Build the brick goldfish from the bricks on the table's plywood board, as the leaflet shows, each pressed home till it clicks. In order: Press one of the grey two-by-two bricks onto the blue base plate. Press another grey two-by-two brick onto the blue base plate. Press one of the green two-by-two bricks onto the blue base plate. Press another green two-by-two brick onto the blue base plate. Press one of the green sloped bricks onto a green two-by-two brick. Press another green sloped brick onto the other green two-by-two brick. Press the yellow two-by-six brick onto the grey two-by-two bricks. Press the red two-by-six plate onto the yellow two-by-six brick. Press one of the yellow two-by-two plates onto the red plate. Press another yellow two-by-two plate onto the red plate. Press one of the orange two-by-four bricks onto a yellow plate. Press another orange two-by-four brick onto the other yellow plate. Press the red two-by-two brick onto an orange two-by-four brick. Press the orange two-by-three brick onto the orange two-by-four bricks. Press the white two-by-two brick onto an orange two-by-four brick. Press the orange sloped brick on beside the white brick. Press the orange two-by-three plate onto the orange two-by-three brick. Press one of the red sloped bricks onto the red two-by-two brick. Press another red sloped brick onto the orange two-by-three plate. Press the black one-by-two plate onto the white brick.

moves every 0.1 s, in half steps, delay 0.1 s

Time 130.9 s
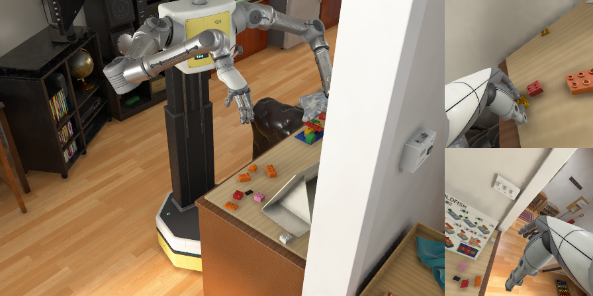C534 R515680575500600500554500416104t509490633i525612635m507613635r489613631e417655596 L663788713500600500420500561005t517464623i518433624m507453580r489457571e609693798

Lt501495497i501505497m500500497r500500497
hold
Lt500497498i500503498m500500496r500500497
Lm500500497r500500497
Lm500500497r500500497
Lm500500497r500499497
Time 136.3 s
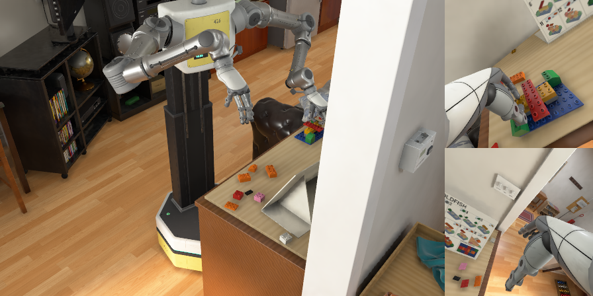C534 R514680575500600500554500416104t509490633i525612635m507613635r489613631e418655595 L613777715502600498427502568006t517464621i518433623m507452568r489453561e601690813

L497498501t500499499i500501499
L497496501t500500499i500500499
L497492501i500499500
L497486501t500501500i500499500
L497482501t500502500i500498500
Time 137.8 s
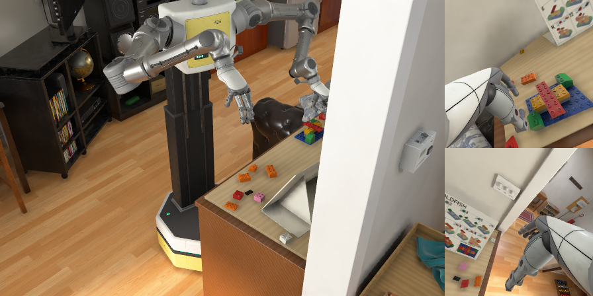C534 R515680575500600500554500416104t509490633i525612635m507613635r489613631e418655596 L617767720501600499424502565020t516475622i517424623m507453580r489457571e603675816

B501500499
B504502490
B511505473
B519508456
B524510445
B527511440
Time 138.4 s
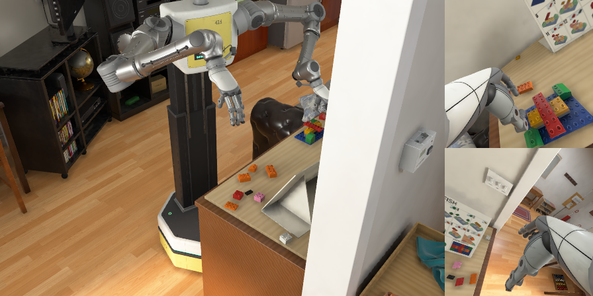C534 R505679570500600500547500412104t509490633i525612635m507613635r489613631e411656597 L618766707501600498429502571020t516475622i517424623m507453580r489456571e613675803

B526511441
B522510448
B516507462
B508503480
hold
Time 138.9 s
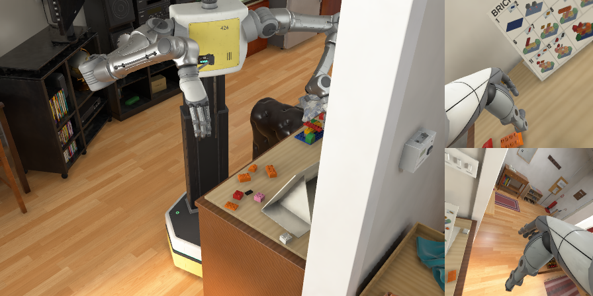C534 R482680556500600500529500404104t509490633i525612635m507613635r489613631e394655603 L620767669501600499445502583020t516475622i517424623m507453580r489456571e633675765

hold
hold
hold
hold
hold
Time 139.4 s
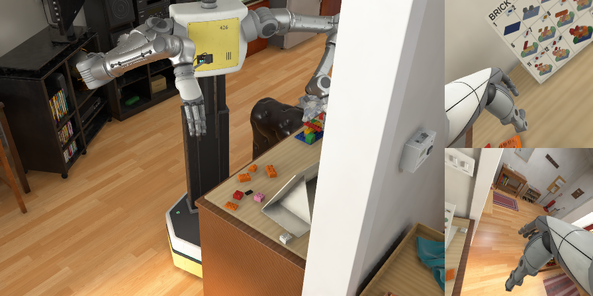C534 R481680557500600500528500404104t509490633i525612635m507613635r489613631e393656603 L619766668501600498445502584020t516475622i517424623m507453580r489456571e633675763

hold
hold
Le503496490
Le514474476
Le520458461
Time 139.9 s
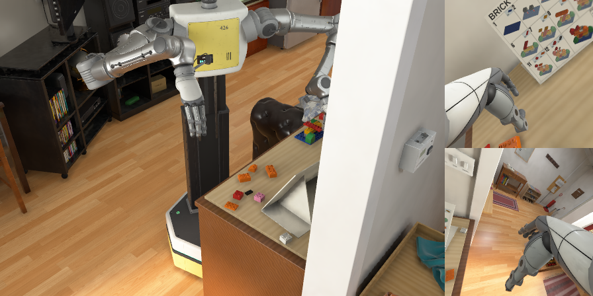C534 R481680557500600500528500404104t509490633i525612635m507613635r489613631e393655603 L619767668501600498445502584020t516475622i517424623m507453580r489456571e634675763

Le519458456
Le516460460
Le512468459
Le512468459
Le510472463
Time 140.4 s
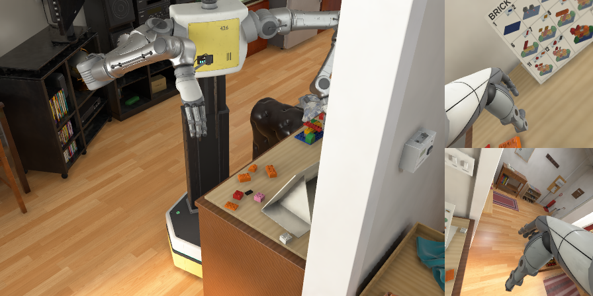C534 R481680557500600500528500404104t509490633i525612635m507613635r489613631e393655603 L619767667501600498445502584020t516475622i517424623m507453580r489456571e638664753

Le509478469
Re502496498 Le507478469
Re503502496 Le507482469
R498498502e502500498 Le505480468
Re502504498 Le503482466
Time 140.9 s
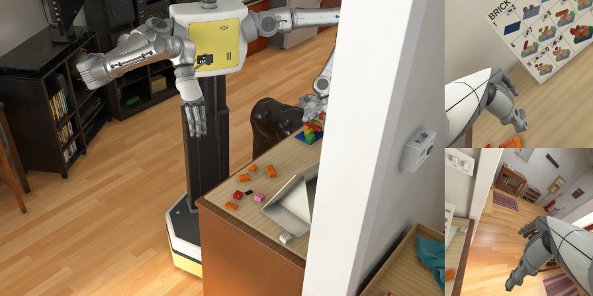C534 R481680557500600500528500404104t509490633i525612635m507613635r489613631e393655603 L619767668501600498445502584020t516475622i517424623m507453580r489456571e640657744

Le504482472
Le503484470
Le502488474
hold
hold
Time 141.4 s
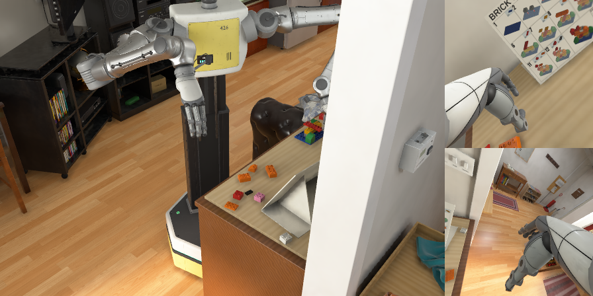C534 R481680557500600500528500404104t509490633i525612635m507613635r489613631e393656603 L619766668501600498445502584020t516475622i517424623m507453580r489456571e641652737

hold
L502498500500496500500
L509498497500492500500
L521498495500486500500
L532498491500478500500
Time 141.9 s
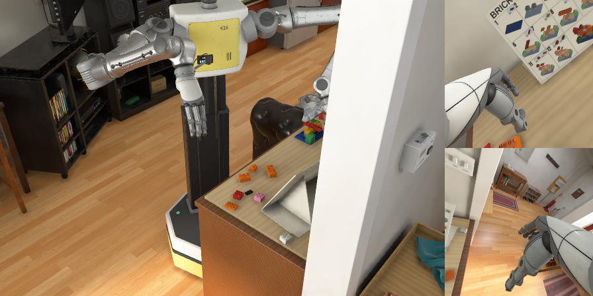C534 R481680557500600500528500404104t509490633i525612635m507613635r489613631e393656603 L620767667501600498443502582020t516475622i517424623m507453580r489456571e641652737

L547498487500468500500
L559498483500462500500e502502476
L572500479500454498500
L581502474502446498500
L581506472502442500500
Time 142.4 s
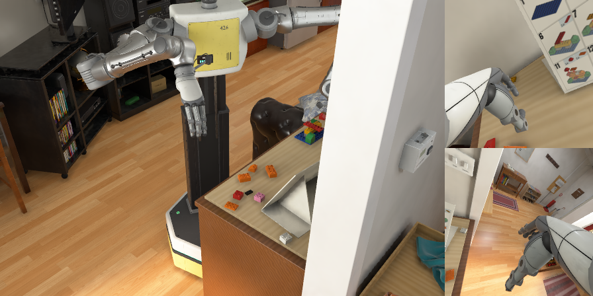C534 R481680557500600500528500404104t509490633i525612635m507613635r489613631e393656603 L635767663501600498420501560020t516475622i517424623m507453580r489456571e641652733

L584506468500440498500
L582508464500440498500
L579508460502440498500e499526427
L576506455502438498500
L571504446500440498500
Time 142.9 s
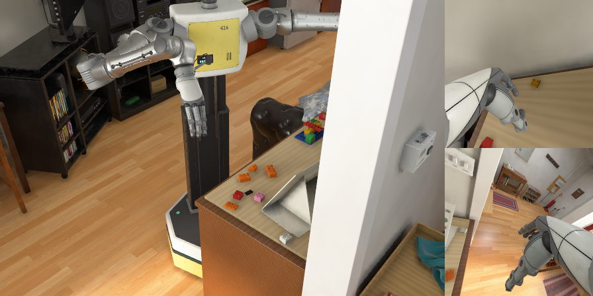C534 R481680557500600500528500404104t509490633i525612635m507613635r489613631e393656603 L658770654499600500400499509020t516475622i517424623m507453580r489456571e642657720

L559504442500444498500
L547506445502452498500
L529514458502466498500
L514524476500478498500
L505524491
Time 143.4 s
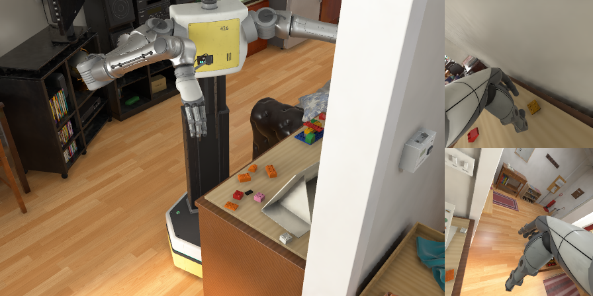C534 R481680556500600500528500404104t509490633i525612635m507613635r489613631e393656603 L673773639498600500407499463020t516475622i517424623m507453580r489456571e638667700

L500518498e490516474
L498510502500500498500e493510483
hold
L496500501
hold
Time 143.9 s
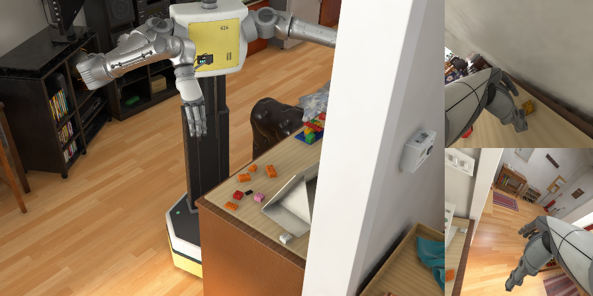C534 R481680557500600500528500404104t509490633i525612635m507613635r489613631e393655603 L674778638499600500409500458020t516475622i517424623m507453580r489456571e636671696

L498498502
hold
hold
L499508506
L501520508500498498500
L501530508
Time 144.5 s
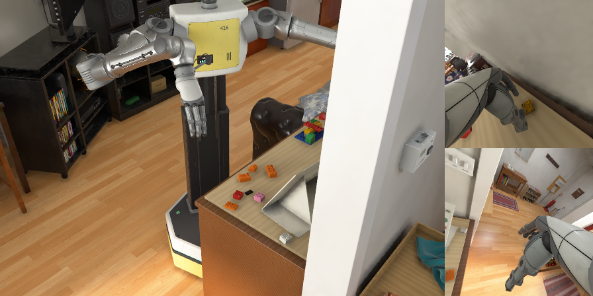C534 R481680557500600500528500404104t509490633i525612635m507613635r489613631e393655603 L674780638500600500409500458020t516475622i517424623m507453580r489456571e636671696

L501532504
L499530504
L498522502
L496512501
L498504502
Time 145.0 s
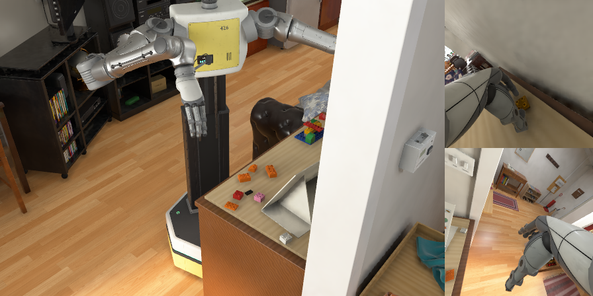C534 R481680557500600500528500404104t509490633i525612635m507613635r489613631e393655603 L675788639500600500409500458020t516475622i517424623m507453580r489456571e634678694

L500500502
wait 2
Lt500499500i500501500
Lt501495500i500504500
hold
Lt501495500i501504500
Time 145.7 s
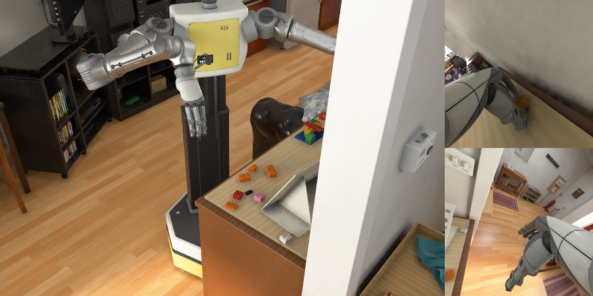C534 R481680557500600500528500404104t509490633i525612635m507613635r489613631e393655603 L675788639500600500409500458016t516472622i517426623m507453580r489456571e634679694

Lt501496500i501504500
Lt501496500i501504500
Lt501496500i500504500
Lt501496500i500504500
Lt501496500i500504500
